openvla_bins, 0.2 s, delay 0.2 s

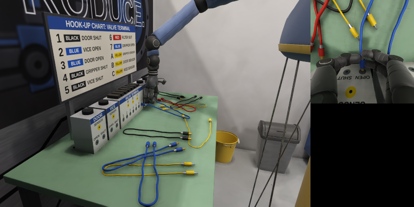R -20 -8 1222, -3 93 36, -42 31 -85, 4, tips 0 -15 159, 15 6 159, -15 16 160. Base. Camera 1287, 0 -94 -33

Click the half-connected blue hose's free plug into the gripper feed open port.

126 128 129 128 128 128 0 128 128 128 128 128 128 128 128 128 128 128 128
